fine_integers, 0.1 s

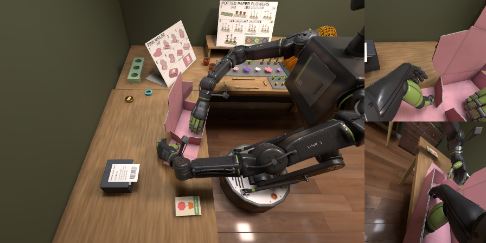R 499 -40 795, 2 2 -100, 36 93 2, 96, tips 15 -10 122, 21 106 124, 4 109 125, -12 107 122, -28 103 103. L 655 105 831, -23 -74 -64, -96 29 1, 48, tips 15 -15 124, 21 -78 125, 4 -79 125, -13 -79 122, -27 -81 109. Base. Camera 619 548 1533, -2 -63 -77, -100 0 2
49925,-3975,79493,5700,30768,290,9600,1548,-965,12244,2115,10589,12413,410,10899,12475,-1240,10679,12165,-2758,10342,10273,65549,10498,83148,14050,-18866,6532,4810,1493,-1533,12437,2095,-7812,12518,403,-7874,12518,-1268,-7907,12167,-2718,-8054,10930,0,0,0

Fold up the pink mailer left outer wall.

49450,-4320,77934,5739,30930,-89,8709,1947,-753,12308,2110,10601,12440,410,10199,12675,-1230,10720,12193,-2784,10457,10166,65653,7752,82621,14086,-18788,6662,4127,1493,-2033,12437,2095,-7312,12518,403,-7374,12518,-1268,-7408,12167,-2718,-7654,10930,-6,16,-1
